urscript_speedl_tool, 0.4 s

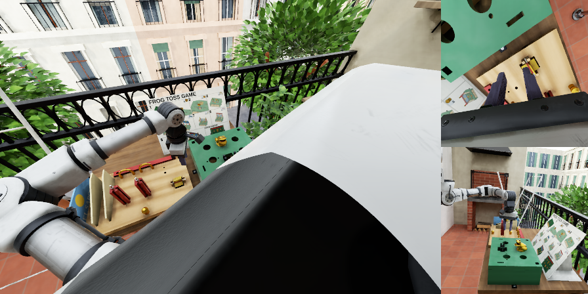R -154 487 387, 0 100 1, 5 1 -100, 30. Base. Camera 638, 0 73 68, 100 0 0

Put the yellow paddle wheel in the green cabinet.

speedl(in_tool([-0.086, 0.066, 0.062, 0.01, -0.01, -0.64]), a=5)
rq_move(199)
set_base([0.000, 0.000, 0.000])
